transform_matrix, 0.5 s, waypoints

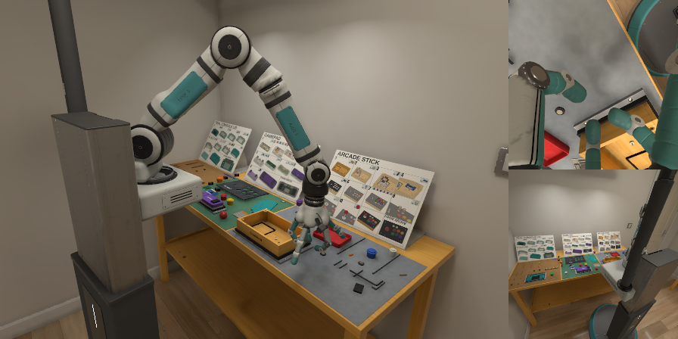R 374 -374 936, 0 0 -100, 13 99 0, 34, tips 0 -25 133, 113 -37 129, 15 21 133, -15 20 133, -113 -37 129. Base. Camera -353 -820 1465, 69 66 -31, 69 -72 1
matrix: -0.991 0.131 -0.001 0.374 0.131 0.991 0.002 -0.374 0.001 0.002 -1.000 0.936; gripper: 0.034; thumb: 0.000 -0.025 0.133; index: 0.113 -0.037 0.129; middle: 0.015 0.021 0.133; ring: -0.015 0.020 0.133; little: -0.113 -0.037 0.129
base: 0.000 0.000 0.000

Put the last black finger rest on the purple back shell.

matrix: -0.991 0.131 -0.001 0.373 0.131 0.991 0.001 -0.373 0.001 0.001 -1.000 0.936; middle: 0.015 0.020 0.133; little: -0.113 -0.036 0.129
base: -0.012 -0.099 0.000
